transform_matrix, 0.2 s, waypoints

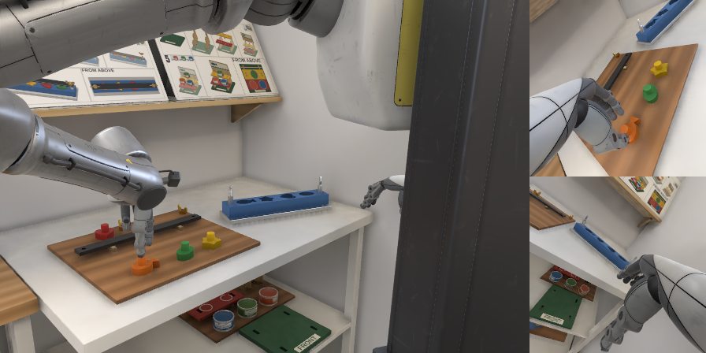R 356 -159 62, 31 12 -94, 88 33 34, 104, tips 9 -10 133, 25 112 135, 7 113 135, -11 113 131. L 318 415 69, 0 0 -100, -100 8 0, 33, tips 15 -26 134, 25 -75 135, 7 -75 135, -11 -43 72. Base. Camera -485 400 415, 93 -27 -25, -28 -96 2
right matrix: -0.346 0.884 0.315 0.356 0.938 0.326 0.116 -0.159 0.000 0.336 -0.942 0.062; gripper: 0.104; thumb: 0.009 -0.010 0.133; index: 0.025 0.112 0.135; middle: 0.007 0.113 0.135; ring: -0.011 0.113 0.131
left matrix: -0.085 -0.996 -0.001 0.318 -0.996 0.085 -0.004 0.415 0.004 0.000 -1.000 0.069; gripper: 0.033; thumb: 0.015 -0.026 0.134; index: 0.025 -0.075 0.135; middle: 0.007 -0.075 0.135; ring: -0.011 -0.043 0.072
base: 0.000 0.000 0.000

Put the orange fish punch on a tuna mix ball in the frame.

right matrix: -0.349 0.883 0.313 0.357 0.937 0.324 0.130 -0.159 0.013 0.339 -0.941 0.062
left matrix: -0.078 -0.997 0.000 0.318 -0.997 0.078 -0.006 0.415 0.006 -0.001 -1.000 0.054; thumb: 0.015 -0.025 0.134; index: 0.026 -0.075 0.136; middle: 0.007 -0.076 0.136; ring: -0.011 -0.043 0.071
base: 0.000 0.000 -0.001
